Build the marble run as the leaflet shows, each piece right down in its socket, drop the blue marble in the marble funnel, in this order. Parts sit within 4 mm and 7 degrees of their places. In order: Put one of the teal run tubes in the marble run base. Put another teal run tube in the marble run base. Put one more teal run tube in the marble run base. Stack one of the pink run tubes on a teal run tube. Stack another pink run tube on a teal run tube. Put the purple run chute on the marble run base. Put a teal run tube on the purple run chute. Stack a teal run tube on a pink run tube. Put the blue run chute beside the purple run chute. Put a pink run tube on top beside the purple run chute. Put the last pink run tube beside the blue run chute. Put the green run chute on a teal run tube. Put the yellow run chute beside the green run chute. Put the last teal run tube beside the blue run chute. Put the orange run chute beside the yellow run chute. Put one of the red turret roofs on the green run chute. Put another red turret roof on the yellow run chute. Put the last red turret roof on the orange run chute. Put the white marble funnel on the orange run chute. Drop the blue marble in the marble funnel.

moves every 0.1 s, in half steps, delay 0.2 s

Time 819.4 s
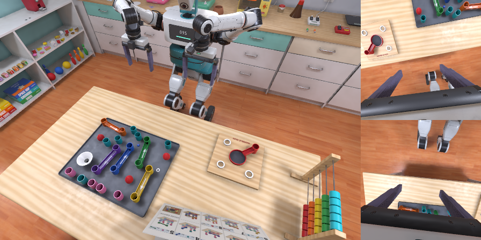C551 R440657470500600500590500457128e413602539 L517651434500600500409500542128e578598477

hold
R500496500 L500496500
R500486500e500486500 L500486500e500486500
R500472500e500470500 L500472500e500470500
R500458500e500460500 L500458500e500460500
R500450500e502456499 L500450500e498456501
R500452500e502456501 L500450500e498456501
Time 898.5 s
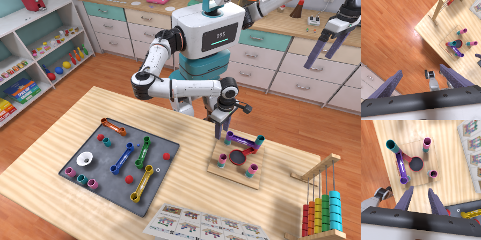C551 R539680373506600494433500426050e460612381 L639619422500600500414500449128e639566496

R389518503498486499500
R391520505498486499500
R391522505499486498500
R391522505499486496500
R390520507499486498500
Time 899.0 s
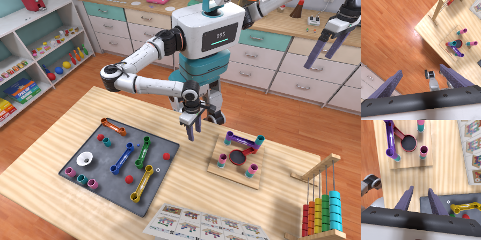C551 R509685374510599493444500417050e429615396 L639619422500600500414500449128e639566496

R390520509499486498500
R392522510499486498500e438496605
R392522510497486497500e451498603
R392520508497486495500e462498600
R390518509499486496500e475494593
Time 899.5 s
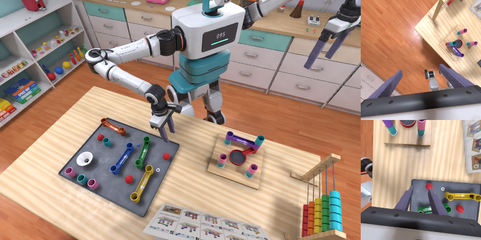C551 R476692377515599493457500410050e405614430 L639619422500600500414500449128e639567496

R389520511499486498500e481494584
R391520512499486498500e488498575
R391518512499486496500
R391516512499486496500
R391516512497484497500
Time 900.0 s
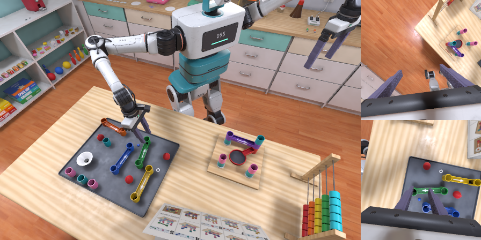C551 R446697380521598493468500405050e401613452 L639619422500600500414500449128e639566496

R391518512499484498500e498508529
R391518512499486496500e502514517
R391518512499486496500e501518504
R391520512499486498500e500518492
R402524510499486498500e500516484
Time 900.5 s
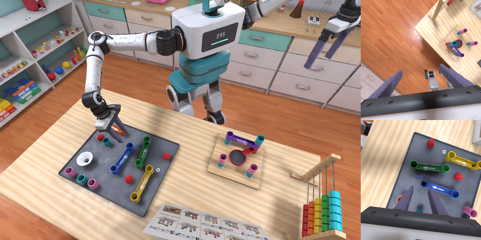C551 R415702383526596495481500402050e401616458 L639618422500600500414500449128e639566496

R421526508499488498500e501516475
R447518504500492500500
R477508502
hold
hold
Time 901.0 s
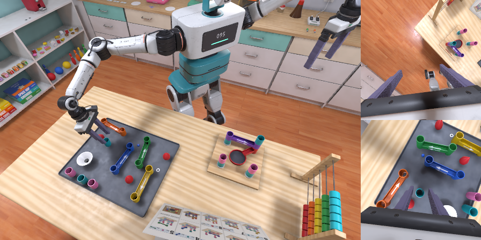C551 R395707385530595497491500400050e401619454 L639618422500600500414500449128e639566496

hold
R500522500
R500544500
R500554500
R500552500
